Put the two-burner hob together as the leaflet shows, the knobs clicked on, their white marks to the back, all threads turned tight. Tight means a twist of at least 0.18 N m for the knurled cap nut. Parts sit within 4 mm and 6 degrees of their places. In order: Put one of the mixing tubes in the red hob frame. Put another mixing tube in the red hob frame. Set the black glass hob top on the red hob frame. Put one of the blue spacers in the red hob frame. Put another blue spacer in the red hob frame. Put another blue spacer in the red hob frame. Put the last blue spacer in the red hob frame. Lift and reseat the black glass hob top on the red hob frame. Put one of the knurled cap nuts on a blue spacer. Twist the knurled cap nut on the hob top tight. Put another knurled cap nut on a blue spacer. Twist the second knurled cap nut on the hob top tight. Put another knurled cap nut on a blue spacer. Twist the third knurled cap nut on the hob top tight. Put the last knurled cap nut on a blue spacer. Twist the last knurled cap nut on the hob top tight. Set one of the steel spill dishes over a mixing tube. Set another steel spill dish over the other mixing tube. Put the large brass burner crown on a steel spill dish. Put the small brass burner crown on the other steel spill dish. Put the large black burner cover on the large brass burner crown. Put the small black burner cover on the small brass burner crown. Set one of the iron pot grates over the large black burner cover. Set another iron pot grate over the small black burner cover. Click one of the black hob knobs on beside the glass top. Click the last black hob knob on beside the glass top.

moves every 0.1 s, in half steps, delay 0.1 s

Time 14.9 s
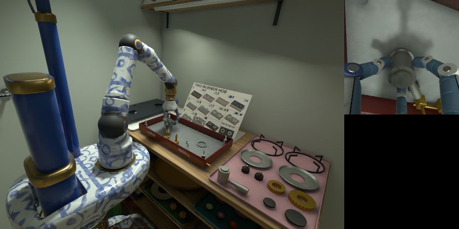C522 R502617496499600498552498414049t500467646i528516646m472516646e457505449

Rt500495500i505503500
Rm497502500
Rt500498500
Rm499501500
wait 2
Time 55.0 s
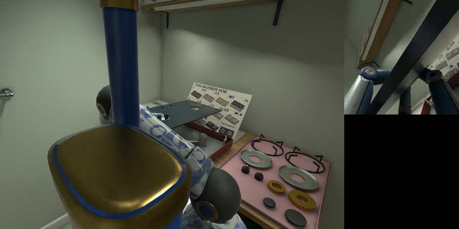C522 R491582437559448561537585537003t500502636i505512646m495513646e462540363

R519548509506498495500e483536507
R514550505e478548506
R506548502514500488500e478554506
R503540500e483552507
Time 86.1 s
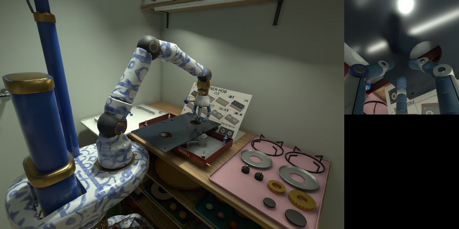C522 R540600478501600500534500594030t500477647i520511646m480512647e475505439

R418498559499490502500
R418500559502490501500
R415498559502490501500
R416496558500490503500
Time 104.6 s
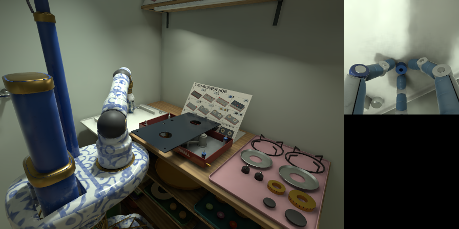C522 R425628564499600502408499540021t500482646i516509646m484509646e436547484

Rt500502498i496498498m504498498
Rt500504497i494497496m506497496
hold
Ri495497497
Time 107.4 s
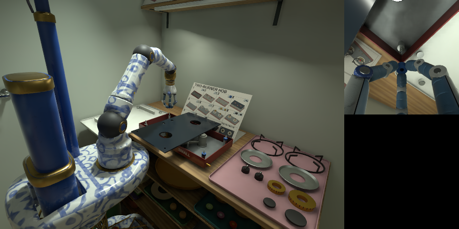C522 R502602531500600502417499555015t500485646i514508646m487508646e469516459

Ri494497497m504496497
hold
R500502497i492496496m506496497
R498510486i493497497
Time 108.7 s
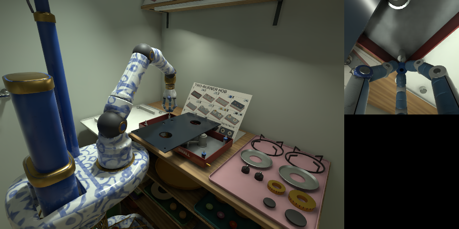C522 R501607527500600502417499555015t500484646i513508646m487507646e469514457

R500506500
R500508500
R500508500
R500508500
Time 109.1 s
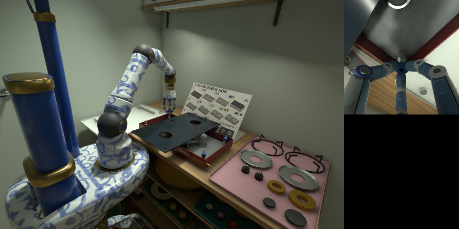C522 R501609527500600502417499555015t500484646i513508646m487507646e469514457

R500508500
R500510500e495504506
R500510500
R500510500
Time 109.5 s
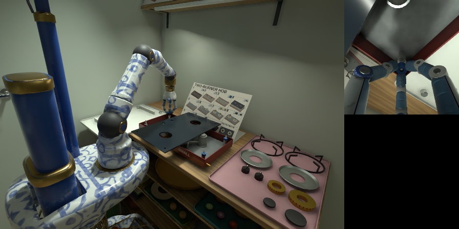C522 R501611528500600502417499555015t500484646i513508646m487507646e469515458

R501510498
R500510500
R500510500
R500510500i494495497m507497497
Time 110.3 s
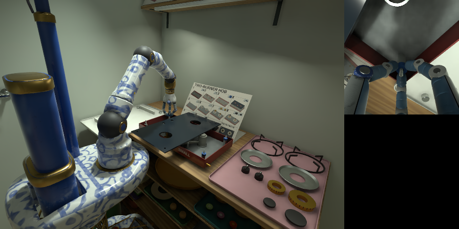C522 R501615528500600502417499555015t500484646i514507646m487507646e469516459

Rt500506497
Rt500504498i494497497m505497498
Rt500501499i498499499m502499499
Rt500499500i501500500m499500500
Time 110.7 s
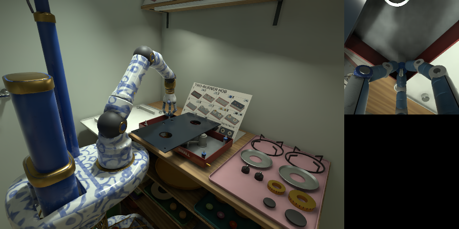C522 R501615528500600502417499555015t500484646i514508646m487507646e469516459

Rt500499500i501500500m499501500
Rt500498500i502501500m498501500
Rt500497500i502501500m498501500
Rt500497500i503501500m497502500
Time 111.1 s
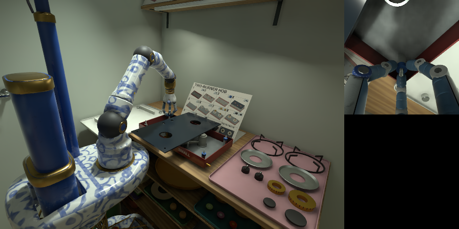C522 R501615528500600502417499555020t500482646i516509646m485508646e469516459

Rt500497500i502502500
Ri502502500m497502500
hold
hold
Rt500499501
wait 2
R498474499
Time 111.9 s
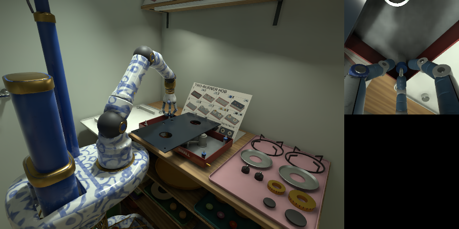C522 R501615528500600502417499555028t500478647i519511646m481511646e469516459

R496450502502500501500t500497500i503502501m497502501
R482444521505502504500t500492500i508505501m492505501
R464450546508506506500t500487499i512507500m488507500
R449472567514508508500t500484500i514508500m486508500
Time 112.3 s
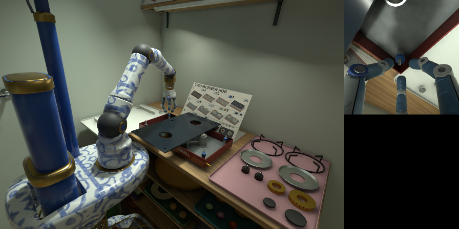C522 R497603533498600506418495557043t500470647i525514647m475515647e468514458

R441498578519510509500
R438510581519510511500
R436512582519510511500t500498500i503502500
R434512583520510510500
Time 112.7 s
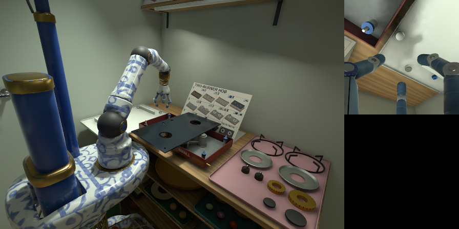C522 R485604549492598517423483561065t500459647i535520647m465520647e465519464

R434512583521510512500
R436514582521510512500
R437514583521508512500
R436512582521508512500
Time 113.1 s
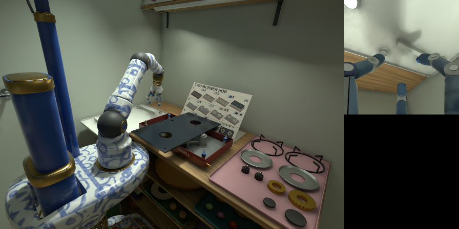C522 R471606567486594531430468564066t500459647i536521647m465520647e463527471

R436512582521510512500
R440514580519510514500
R443518575519508514500
R461524551514506508500
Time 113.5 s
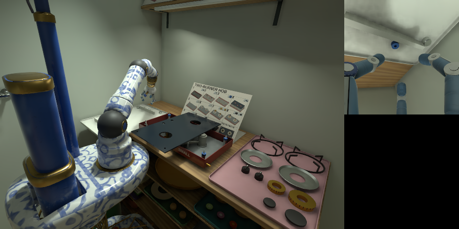C522 R455609587479586546439452563066t500459647i536521647m465520647e459537479

R478526526
R492518511
R499506504502500501500
hold
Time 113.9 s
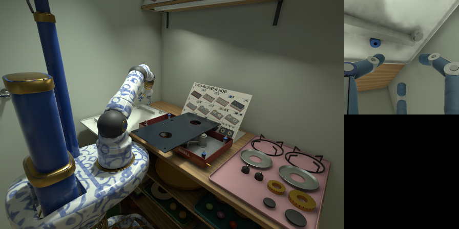C522 R452613591479585548441449563066t500459647i536521647m465520647e458541481

R501500498
hold
hold
R501512498
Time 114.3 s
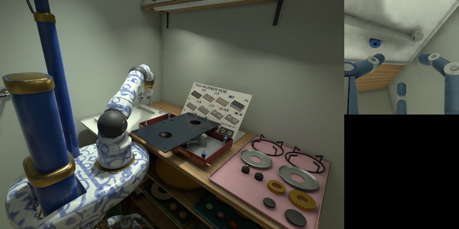C522 R453613591478585549441449562066t500459647i536521647m465520647e458541481

R500524497
R498524499e494506505
R500520500
R500518500
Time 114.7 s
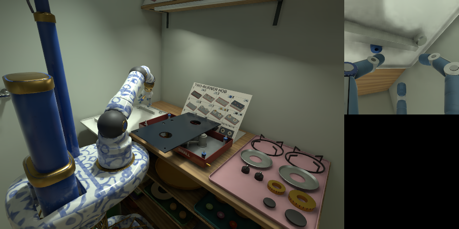C522 R452618591478585549441449562066t500459647i536521647m465520647e458542482

R501516498
R501510498
hold
hold
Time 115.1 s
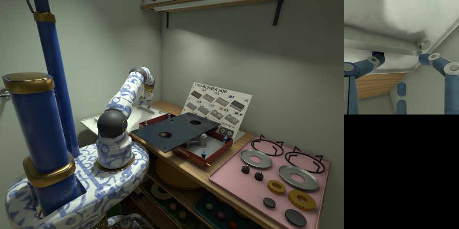C522 R453620590479585549441449562065t500460646i536521647m465520647e458543482

Rt500498500
R499502502t500497500
hold
R500504500
Rt500497501
hold
Rt500496501
hold
Rt500495501
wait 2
R510504497t500494501
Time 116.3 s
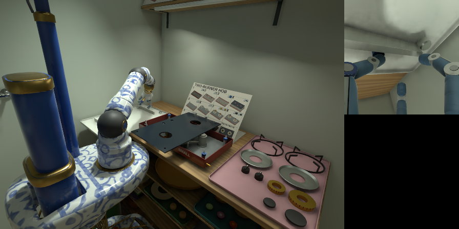C522 R453620591479585549441449562065t500460646i536521647m465520647e458543482

R524504490
R537504483
R539504477t500493501
R536504471
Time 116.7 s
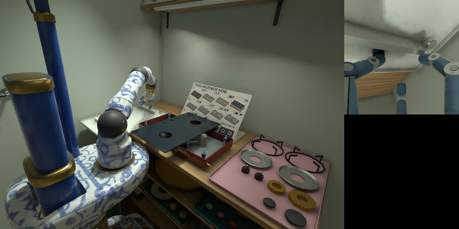C522 R459620587479585549441449562065t500461646i536521647m465520647e462540480

R535504469t500492501
R536504467
R535504466
R530504462t500492502
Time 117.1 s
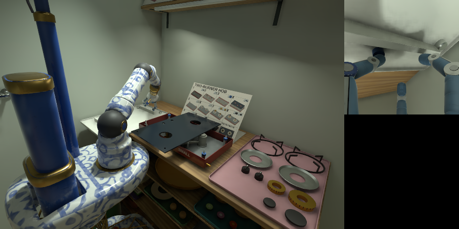C522 R466620581479584549441449562065t500460646i536521647m465520647e468534475

R524504460t500491502
R519504457
R516504455t500491501
R514504453t500491501
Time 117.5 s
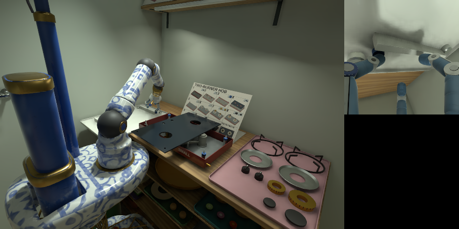C522 R470620572479584549441449562065t500460647i536521647m465520647e472528469

R516504455t500491501
R515504456t500491501
R512504459
R508504471
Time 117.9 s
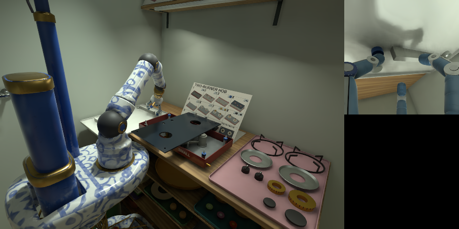C522 R474620562479584549441449562066t500458647i536521647m465520647e475522463

hold
hold
hold
R502484497t500496500i498499500m502499500
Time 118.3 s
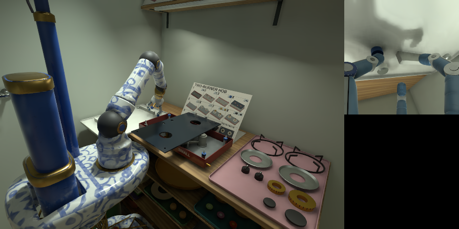C522 R474620561479585549441449562067t500458647i536521647m465520647e476522462

R505470494497496498500t500506500i494496500m506496500
R507476493486484485500t500512499i489494500m510494500
R509490494473470473500t500512500i489494500m511494500
R511500495466464468500t500512500i489494500m511494500
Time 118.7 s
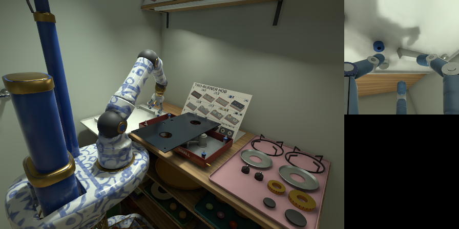C522 R476616559482589541431459560052t500463647i529517647m472516647e471521464

R513506492464460469500t500512500i495497500m505497500
R514508491463460473500t500506500i496497500m504498500
R511508491465464477500t500503500i499499500m501499500
R509506491473472483500t500503499i494496498m506496498
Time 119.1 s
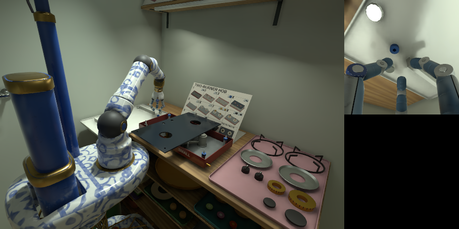C522 R479617556494599511410489542033t500475647i521512647m479512647e465531474

R506504495481480489500t500503500i499499500m501499500
Rt500502500
R500502500
Ri501501500m499501500
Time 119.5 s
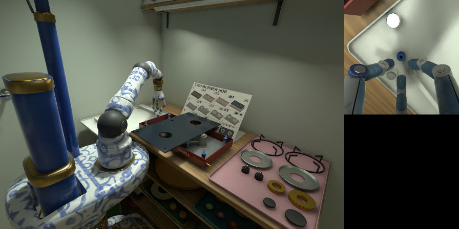C522 R480618555500600500405500532028t500477647i519511647m481511647e464536477

hold
R500502500
R501516496
R503530492
R505536494
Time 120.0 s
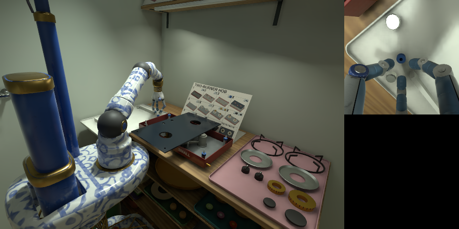C522 R481623554500600500405500532029t500477647i520511647m480511646e465536477

R502534497
R500526497
R500518500
R500508500
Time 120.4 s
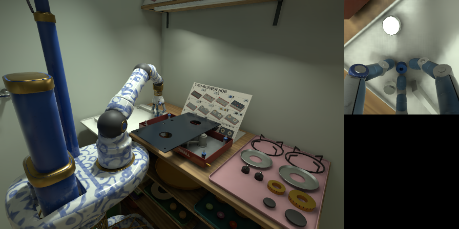C522 R481628553500600500405500532029t500477647i520511646m481511646e465538478

hold
hold
Rt500503500i498499501m502499501
Rt500509500i494496501m507496501
Rt500512500i490494500m510494500
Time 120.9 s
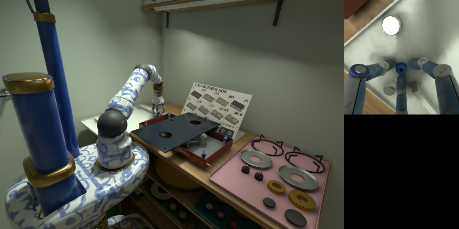C522 R480628553500600500405500532021t500483647i517509647m484509647e465538478

Rt500502499i498499499m503498499
Rt500504498i494497497m506496497
R501506498498500499500t500505497i493496496m508496496
Rm507496497
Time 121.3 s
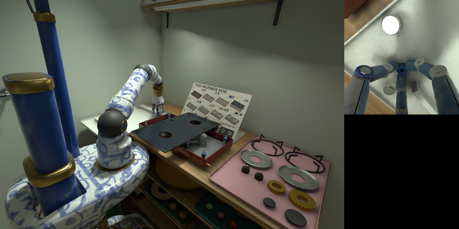C522 R481628554500600500405500532015t500486646i514508646m486508646e465538478

hold
hold
R500480497
R499460492500502500500
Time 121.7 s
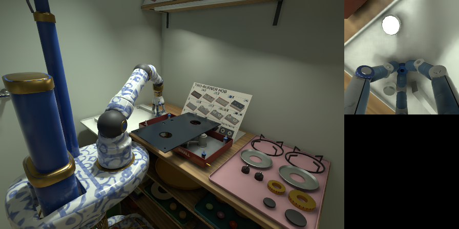C522 R481626553500600499405500532015t500486646i514508646m486508646e465537478

R492450467500512500500
R486454438500522500500
R482458420500526500500
R480462411500530500500
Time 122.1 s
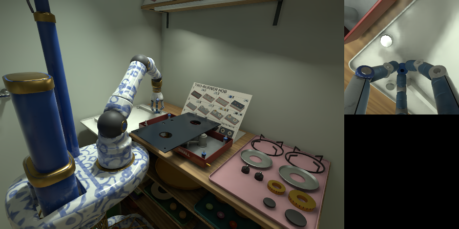C522 R478616542500600501410500544015t500486646i514508646m486508647e462522467

R480464409499532502500
R480464409499532502500
R480464409497532500500
R479464406497532500500
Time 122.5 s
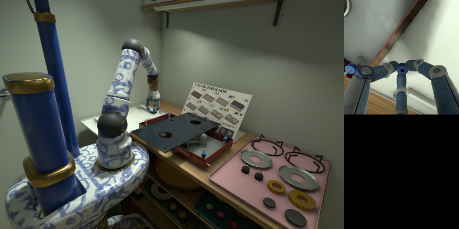C522 R473608522501600501424500565015t500486646i514508646m486508647e457506451

R478464408499532502500
R479466410499532502500
R482472420496532502500
R485480435496528502500
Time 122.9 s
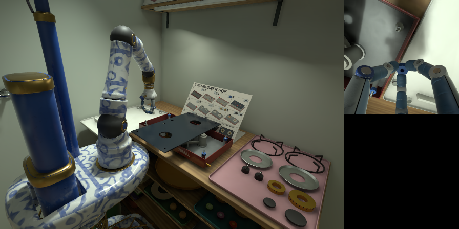C522 R469601502501600501442500581015t500486646i514508646m486508647e452497433

R490498456499516502500
R494512474
R498510489
R500504497i494498498m507495497
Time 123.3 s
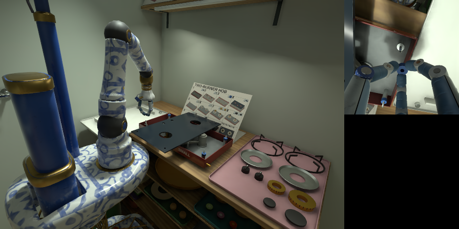C522 R467602496500600500447500585015t500486646i514508646m486508647e450495428

hold
hold
R495506489t500506497i492496496m508495495
R492512480501500498500t500508496i489494494m512493493
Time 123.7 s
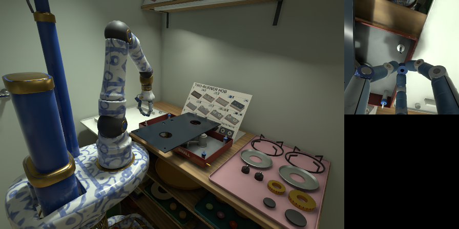C522 R467603495500600500447500585015t500486646i514508646m486507647e450495428

R492512477t500509496
R494512481
R497514488
R500512497m512493493
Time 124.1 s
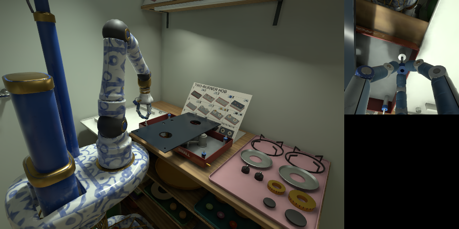C522 R466606491501600501447500585014t500486646i514508646m486507646e450495426

R500506500
hold
hold
R500502500
R501506498
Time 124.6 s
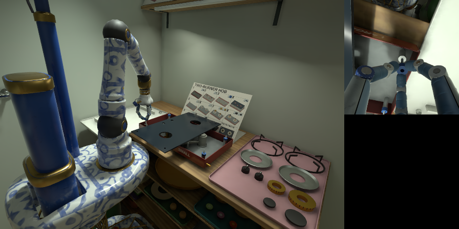C522 R466607491501600501447500585014t500486646i514507646m486507646e450495426

R500508497
R500506500
R499506502
R500510500
